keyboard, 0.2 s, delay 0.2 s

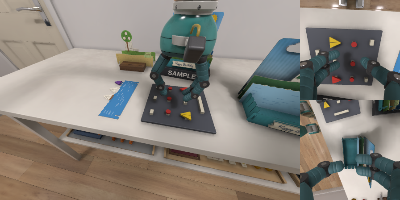R 276 -45 202, 0 100 0, 39 0 92, 19, tips 0 -19 129, 12 17 130, -12 17 131. L 62 153 195, 0 100 0, -98 0 21, 37, tips 0 28 145, 12 -27 147, -12 -26 147. Base. Head 11 43. Camera 230, 0 68 73, 100 0 0

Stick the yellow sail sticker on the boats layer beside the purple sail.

R> x1 L> d2 s3
